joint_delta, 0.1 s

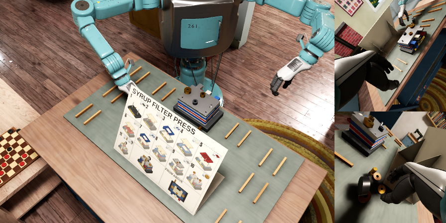R joints 119 71 -120 104 98 -38 -10, 536 -326 71, 0 0 -100, 79 62 0, 44, tips 15 17 124, 23 77 125, 6 76 125. L joints 104 42 -74 71 107 -76 -37, 620 219 210, 0 0 -100, -41 91 0, 34, tips 15 -22 124, 21 -71 125, 4 -71 125. Torso joints 202. Base. Camera 1297 -248 1012, -61 3 -79, 10 99 -3

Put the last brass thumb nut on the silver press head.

R477489497490493524500500t500500500i500500500m500500500 L500500500500500500500501t500500500i500500500m500500500
